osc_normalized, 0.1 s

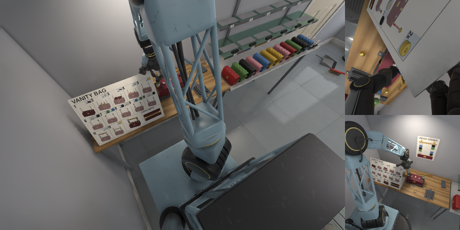R 598 -59 188, 13 -13 -98, 87 49 4, 21, tips 0 -23 176, 30 95 176, 0 22 178, -30 95 176. Camera -1 170 799, 44 -25 -86, -49 -87 0

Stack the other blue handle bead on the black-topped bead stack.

[-0.008, 0.016, 0.040, 0.004, 0.006, 0.027, 0.55, 0.000, -0.016, 0.000, 0.000, 0.061, -0.035, 0.000, 0.016, -0.001, 0.000, 0.053, -0.028]
